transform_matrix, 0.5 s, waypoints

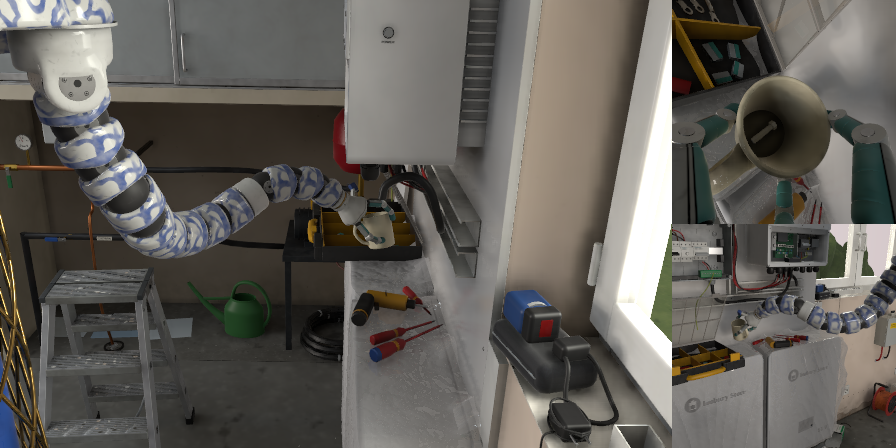R 936 -237 142, 71 -36 -61, -16 -92 36, 78, tips 0 -58 147, 38 24 146, -33 20 146. Camera -336 -1320 800, 66 66 -36, 71 -70 2
matrix: 0.691 -0.159 0.705 0.936 0.158 -0.919 -0.362 -0.237 0.705 0.362 -0.610 0.142; gripper: 0.078; thumb: 0.000 -0.058 0.147; index: 0.038 0.024 0.146; middle: -0.033 0.020 0.146

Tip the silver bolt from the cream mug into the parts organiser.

matrix: 0.635 0.128 0.762 0.972 0.535 -0.785 -0.314 -0.162 0.558 0.606 -0.567 0.149; gripper: 0.064; thumb: 0.000 -0.042 0.146; index: 0.033 0.016 0.145; middle: -0.021 0.007 0.142
